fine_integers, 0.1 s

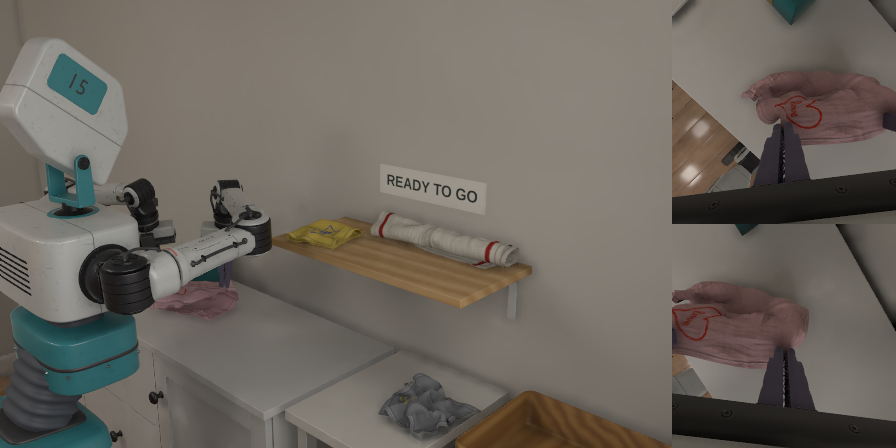R 499 93 156, 1 16 -99, 76 -64 -10, 3. L 371 204 164, 19 7 -98, 79 -61 10, 3. Base. Camera -529 -1360 839, 68 68 -29, 71 -71 -1
49918,9282,15597,-27249,-12523,-1118,332,37129,20387,16408,27826,13848,3124,291,0,0,0

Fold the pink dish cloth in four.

49124,8648,19693,-27525,-11345,-1162,533,37091,20737,20305,28094,12659,3196,518,5,-11,-3
